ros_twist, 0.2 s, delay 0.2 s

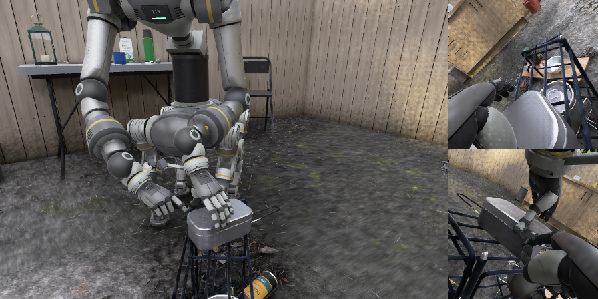R 622 143 378, -11 37 -92, 47 84 28, 0, tips 27 65 80, 24 93 102, 5 34 54, -9 31 49, -19 31 46. L 660 242 412, 5 5 -100, -71 -70 -7, 81, tips 13 31 89, 18 -110 90, 3 -110 91, -11 -111 88, -26 -105 69. Camera 1201 413 790, -92 -20 -33, -22 98 0

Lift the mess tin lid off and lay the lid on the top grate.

right_twist: {linear: {x: 0.002, y: 0.006, z: -0.005}, angular: {x: 0.00, y: 0.00, z: 0.00}}
right_gripper: {position: 0.000}
right_thumb: {thumb_x: 0.000, thumb_y: 0.000, thumb_z: 0.000}
right_index: {index_x: 0.000, index_y: 0.000, index_z: 0.000}
right_middle: {middle_x: 0.000, middle_y: 0.000, middle_z: 0.000}
right_ring: {ring_x: 0.000, ring_y: 0.000, ring_z: 0.000}
right_little: {little_x: 0.000, little_y: 0.000, little_z: 0.000}
left_twist: {linear: {x: 0.000, y: 0.001, z: -0.003}, angular: {x: 0.00, y: 0.00, z: 0.00}}
left_gripper: {position: 0.081}
left_thumb: {thumb_x: 0.000, thumb_y: 0.000, thumb_z: 0.000}
left_index: {index_x: 0.000, index_y: 0.000, index_z: 0.000}
left_middle: {middle_x: 0.000, middle_y: 0.000, middle_z: 0.000}
left_ring: {ring_x: 0.000, ring_y: 0.000, ring_z: 0.000}
left_little: {little_x: 0.000, little_y: 0.000, little_z: 0.000}
